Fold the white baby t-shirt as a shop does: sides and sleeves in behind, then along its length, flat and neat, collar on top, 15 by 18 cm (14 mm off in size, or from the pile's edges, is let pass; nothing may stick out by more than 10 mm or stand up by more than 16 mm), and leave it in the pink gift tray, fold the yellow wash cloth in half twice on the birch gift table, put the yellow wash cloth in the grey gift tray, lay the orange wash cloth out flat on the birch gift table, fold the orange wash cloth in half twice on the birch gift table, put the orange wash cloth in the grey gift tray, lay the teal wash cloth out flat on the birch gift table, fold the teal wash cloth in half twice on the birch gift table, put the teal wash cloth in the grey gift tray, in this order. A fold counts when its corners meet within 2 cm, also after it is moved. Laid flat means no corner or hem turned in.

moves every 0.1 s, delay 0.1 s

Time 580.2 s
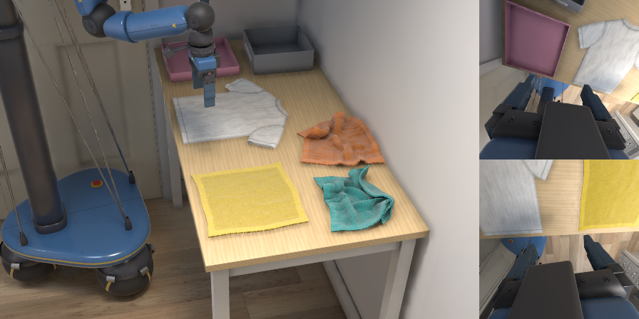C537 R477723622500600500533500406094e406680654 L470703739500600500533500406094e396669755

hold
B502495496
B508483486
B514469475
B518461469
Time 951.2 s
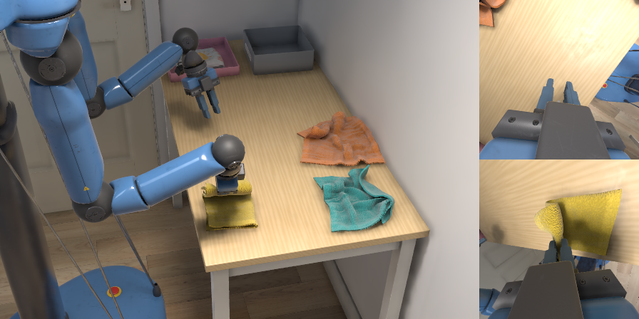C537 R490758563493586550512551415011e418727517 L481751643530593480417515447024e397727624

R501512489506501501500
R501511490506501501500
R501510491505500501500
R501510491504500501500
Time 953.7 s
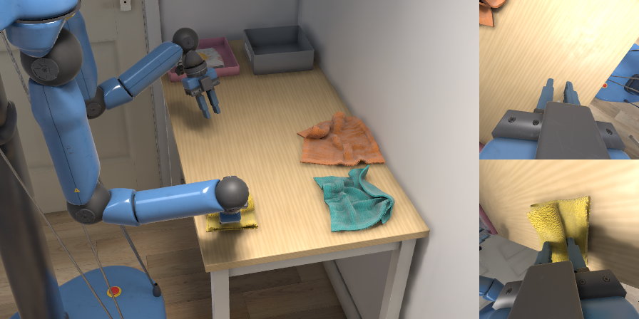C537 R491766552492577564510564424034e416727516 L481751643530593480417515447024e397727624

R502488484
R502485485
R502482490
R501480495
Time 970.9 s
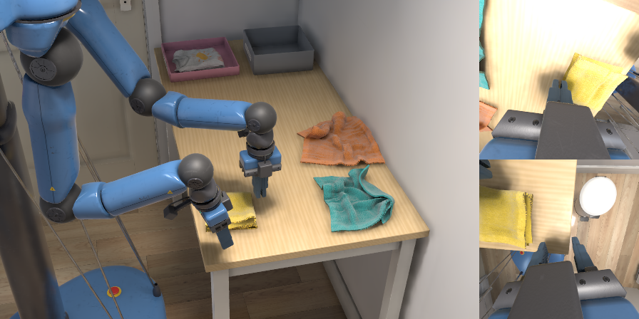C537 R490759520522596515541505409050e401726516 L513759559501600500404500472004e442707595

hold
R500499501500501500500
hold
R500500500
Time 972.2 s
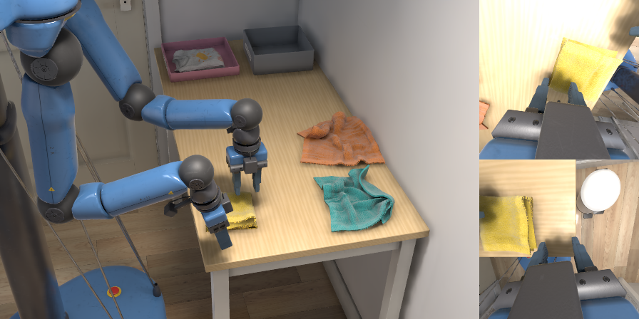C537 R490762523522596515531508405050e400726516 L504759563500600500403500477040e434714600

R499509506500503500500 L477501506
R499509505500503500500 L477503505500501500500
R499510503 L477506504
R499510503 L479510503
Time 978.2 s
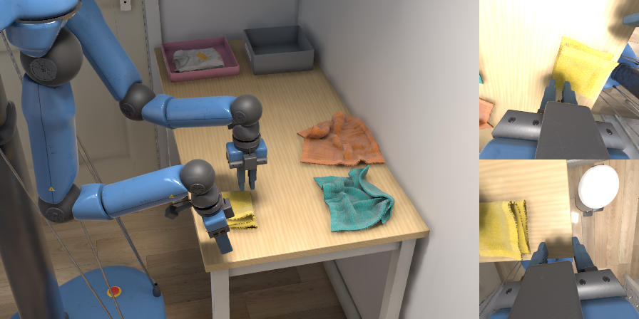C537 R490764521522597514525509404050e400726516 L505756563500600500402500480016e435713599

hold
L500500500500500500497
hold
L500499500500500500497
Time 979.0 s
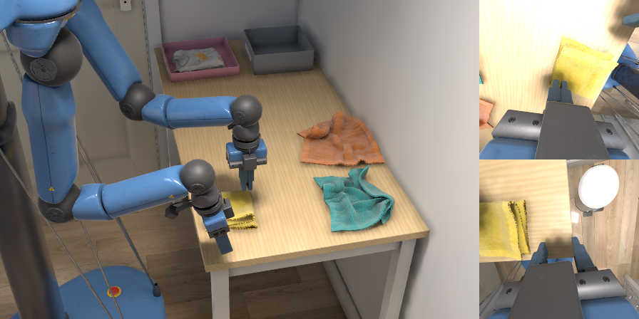C537 R490764521522597514525509404050e400726516 L505756563500600500402500480005e435713599

L498504484498500500500
L498506482497500499500
L498509482496500499500
L498512485496500499500
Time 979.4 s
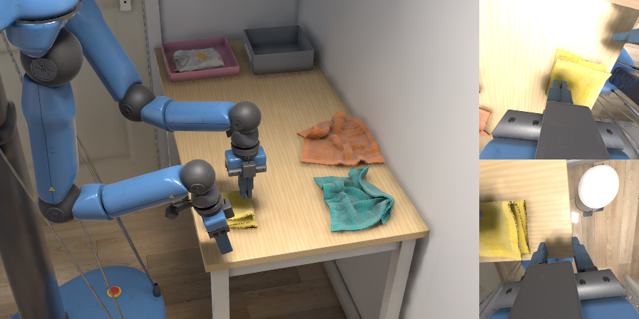C537 R490764521522597514525509404050e400726516 L504758556501600496402500480005e435712597

L499514490
L499515494
L499514497
L500510499
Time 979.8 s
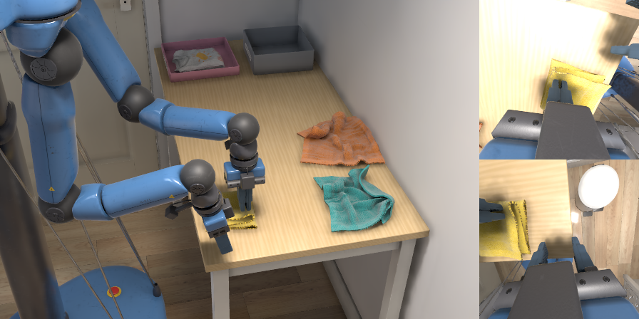C537 R490764521522597514525509404050e400726516 L504765552501600493402500480005e434712596

L501505499
L502501499
L502500499
L503500500
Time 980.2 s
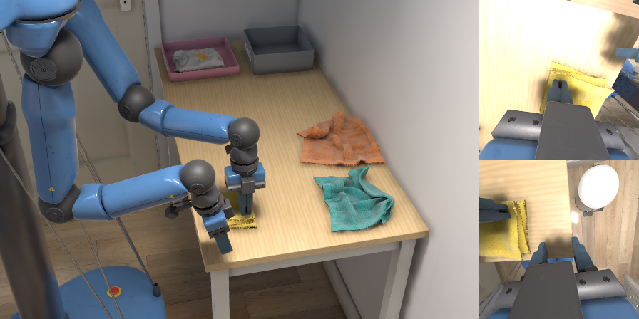C537 R490764521522597514525509404050e400726516 L504767551502600493402500480005e434712596

L504500500
L505499499
L505499499
L504500499
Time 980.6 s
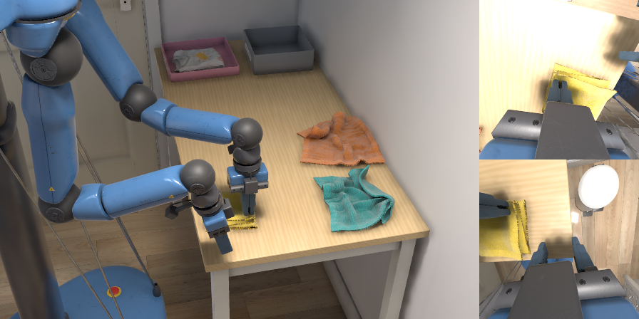C537 R490764521522597514525509404050e400726516 L506767551502600493402500480005e436711595

L502500499500500500497
hold
L501500500
L501500500500500500509
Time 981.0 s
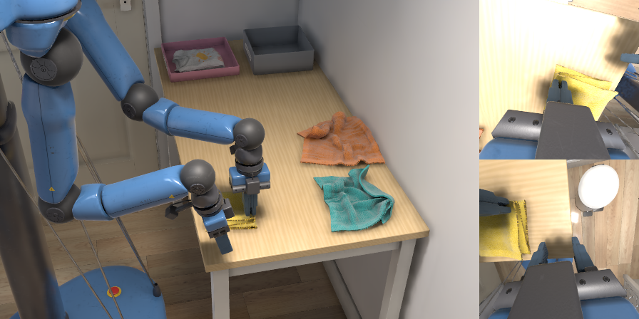C537 R490764521522597514525509404050e400726516 L507767551501600493402500480000e437710595

hold
hold
hold
hold
R499499498 L498491500500500500540
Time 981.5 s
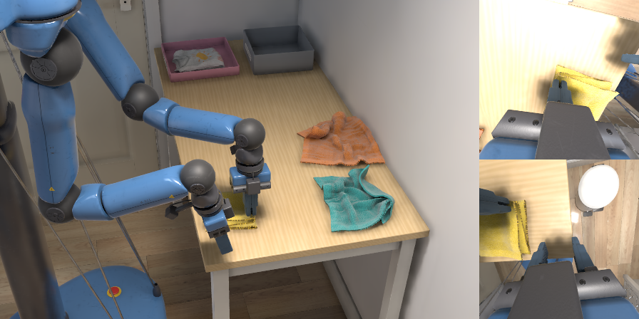C537 R490764521522597514525509404050e400726516 L507767551501600493402500480004e437710595

R499499496501499499500 L497484500500500500540
R499498495 L497482500500498500527
R498497493501498499500 L496485500500495500500
R498497492502498499500 L495489500501491500500
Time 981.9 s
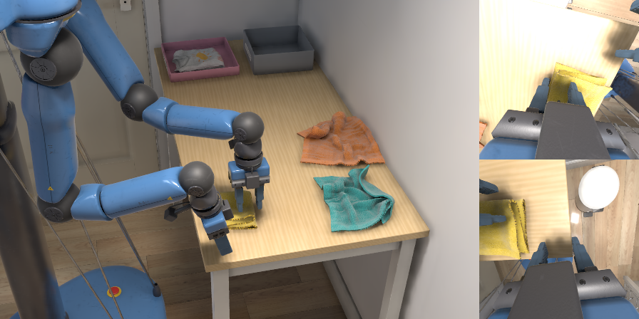C537 R490763519522596516526509404050e400726517 L506762551502600493402500479045e437710595

R498497492502498498500 L495494501502488500500
R499497491502498498500 L495496500501486500500
R498497491502498499500 L495496500501485500500
R498497491502498499500 L495496500502485500500
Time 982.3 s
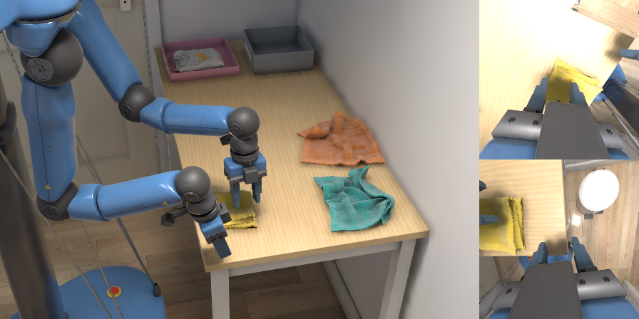C537 R489762516524595519530512405050e399726518 L504758551503600495407501463045e435711595

R498497492502498498500 L496497500502486500500
R498497492 L496498500501486500500
R498497493501499499500 L495498500501486500500
R499498493502498498500 L495498500501486500500
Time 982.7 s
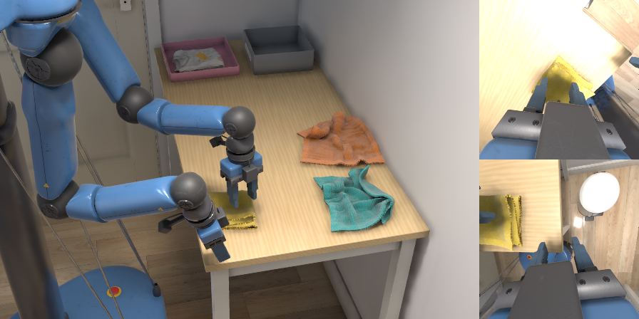C537 R488761512525594523532514406050e399726519 L502757551504600498418502443045e434712594

R498498493502498498500 L496498500501486500500
R498497493502498499500 L496499500502485501500
R498497493502498499500 L496499499502485501500
R499498494502498498500 L496499499501486500500
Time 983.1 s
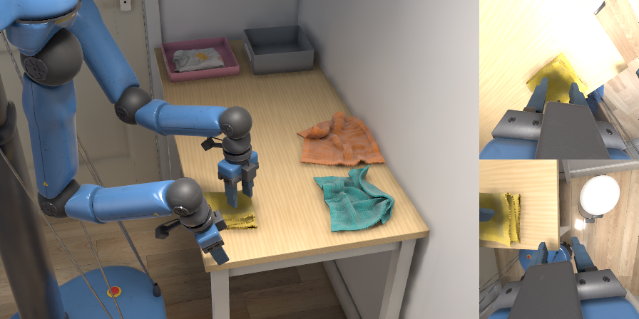C537 R488760509527593526536516408050e399726520 L500756551503600501432503426045e433712594

R498498495 L496499500501486499500
R498498495501498499500 L496500500501486499500
R498497495502498498500 L496500499502486500500
R498498495502499498500 L496500499502486500500
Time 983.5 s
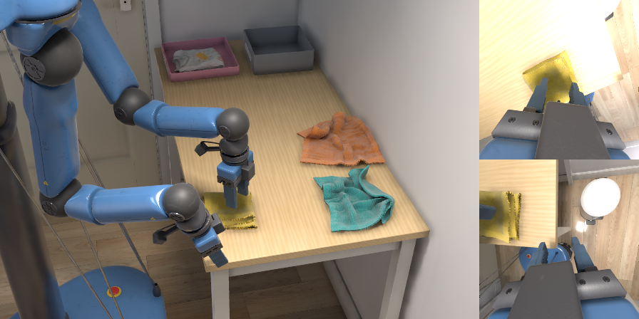C537 R487759506528591530539517410050e400726521 L498756551504600504453505412045e432712593

R498498495502498498500 L496500498502486499500
R498498495502498498500 L496501498502486498500
R498498495502499498500 L497501499502486498500
R498498496501498499500 L497501499502486498500
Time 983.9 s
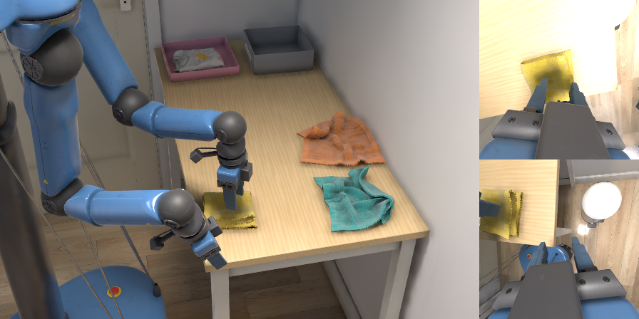C537 R486758504530589533542519411050e401726522 L497756550504600508470509405045e431712592

R498498496501498499500 L497501498502486498500
R498498496502498498500 L497501497502486498500
R498498496502499498500 L497501497501486498500
R499498497502499498500 L497502497501486499500
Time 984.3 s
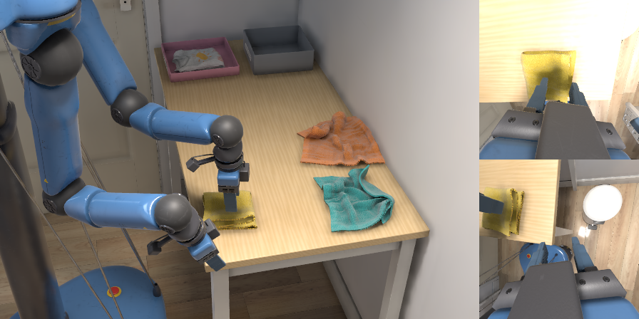C537 R485757502532588536544520413050e401726522 L496757549505599512492512401045e431712591

R499498497502498498500 L497503497502486499500
R499499498 L498502497502487498500
R498499498501499499500 L498502497502488498500
L498502498501491499500
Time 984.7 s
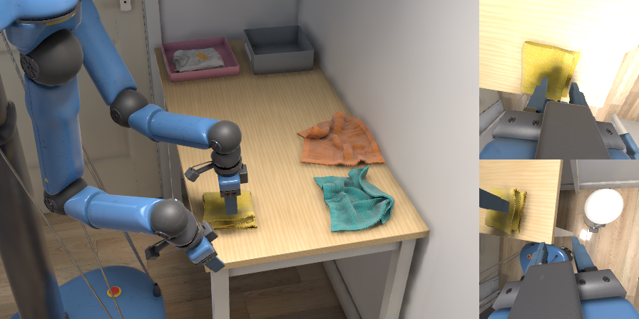C537 R485756501533586539547521414050e402726523 L494758548504599515513514402045e431712589

L499501499501494500500
L500500500500497500500
hold
hold
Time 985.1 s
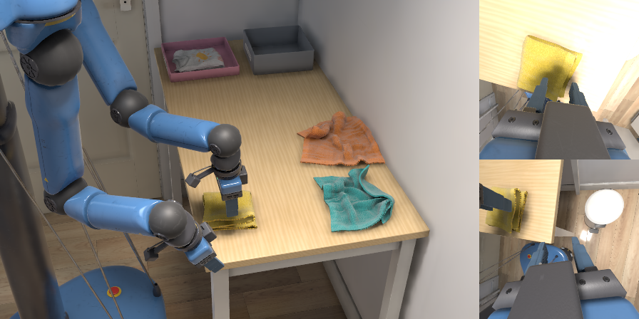C537 R484756501534585540547521414050e402726523 L494759547504599517523516404045e431711588

L498503499500501500500
L497508498500502501500
L497512498500504502500
L498514498500505502500
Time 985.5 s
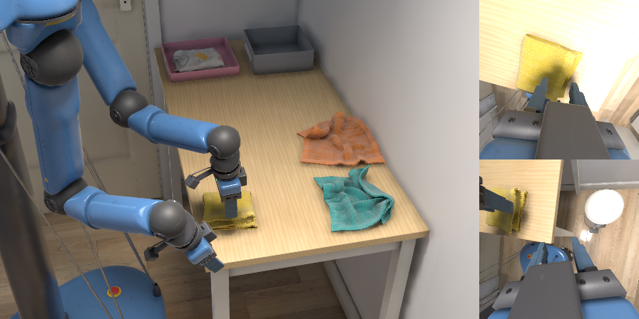C537 R484756501534585540547521414050e402726523 L493761547503599517521516403045e431711588

L499516499
L499516499500502501500
L499514500
L500509500
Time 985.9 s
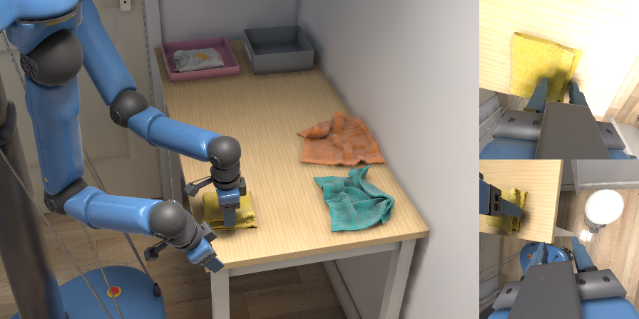C537 R484756501534585540547521414050e402726523 L493767546502599517516516403045e431711588

L500505500
hold
hold
hold
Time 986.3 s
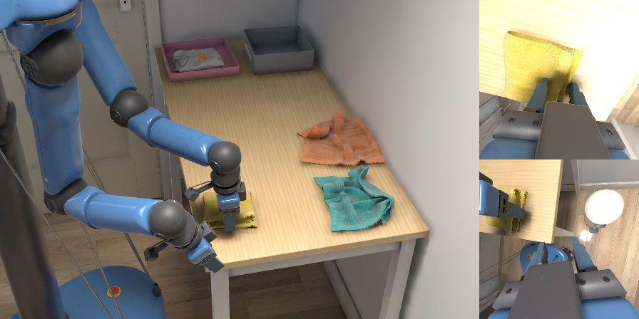C537 R484756501534585540547521414050e402726523 L493770546502599517516516403045e431711588

L500499502500500499497
L500499503500500500496
L499500503
L499500503500500500497
L499500503
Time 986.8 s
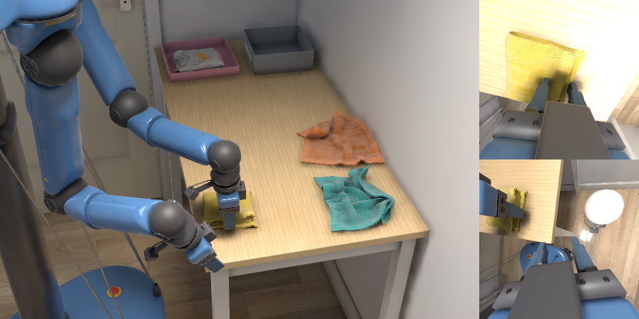C537 R484756501534585540547521414050e402726523 L493770547502599517516516403038e430712589

L500499503500500500497
L500499503
L499500503500500500497
L499500504
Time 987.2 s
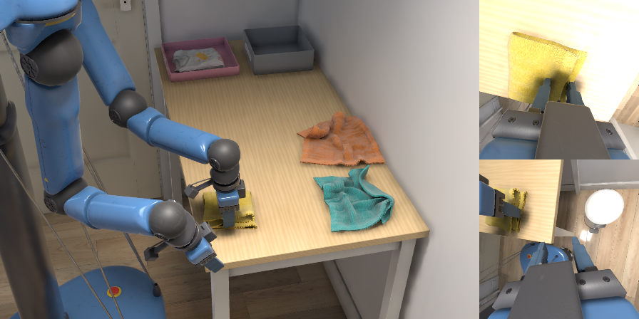C537 R484756501534585540547521414050e402726523 L493770548502599517516516403035e430712590

L499500504500500500497
L499499503
L499499502500500500497
hold
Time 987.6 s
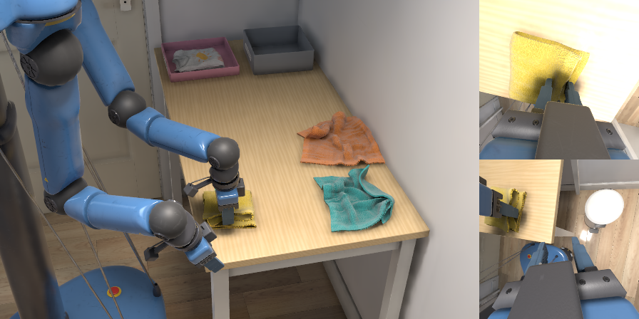C537 R484756501534585540547521414050e402726523 L492770550502599517516516403029e429713591

L500500500500500500497
hold
L500500500500500500497
hold
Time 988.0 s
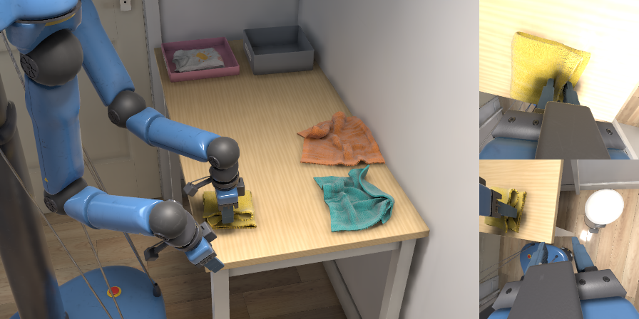C537 R484756501534585540547521414050e402726523 L492770550502599517516516403023e429713591

L500500500500500500497
hold
L500499500500500500497
hold
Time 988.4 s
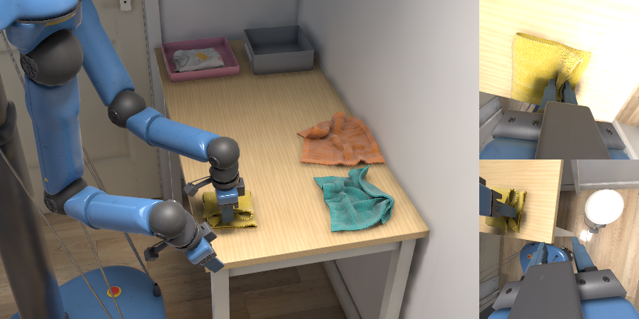C537 R484756501534585540547521414050e402726523 L492770550502599517516516403017e429713591

L500500500500500500497
hold
L500500500500500500497
hold
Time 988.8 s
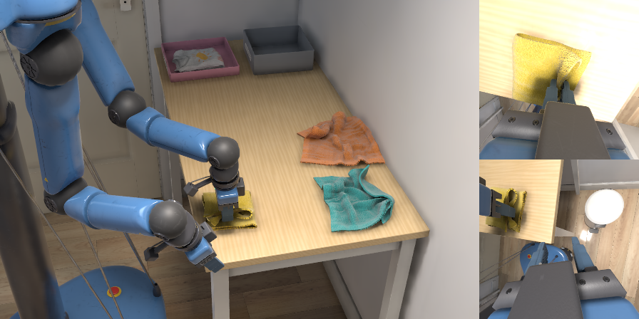C537 R484756501534585540547521414050e402726523 L492769550502599517516516403012e429713591

hold
hold
L500500500500500500497
L500500500500500500507
L500500500500500500507
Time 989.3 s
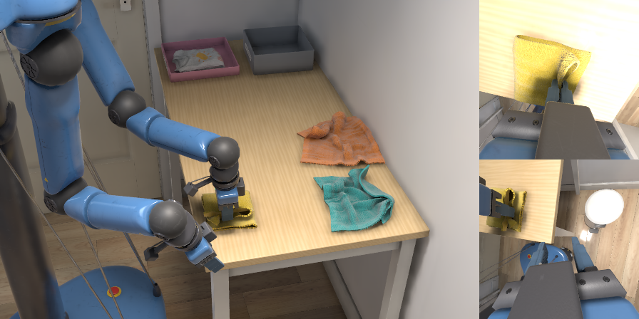C537 R484756501534585540547521414050e402726523 L492769550502599517516516403007e429713591

hold
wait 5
L499496503498500498500
L498491507496500497500
L498488510496500497500
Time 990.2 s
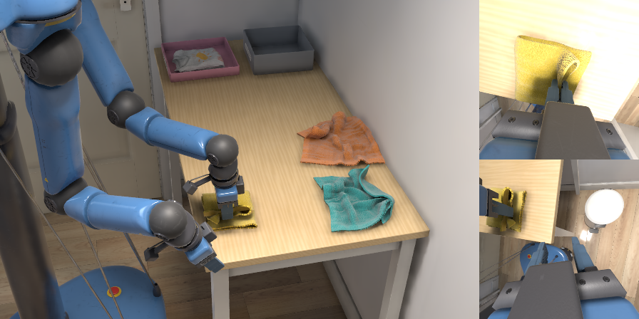C537 R484756501534585540547521414050e402726523 L492768551504599515516514402007e428714592

L498487511496500497500
L498486512496500497500
L498485513495500496500
L497485514494500496500
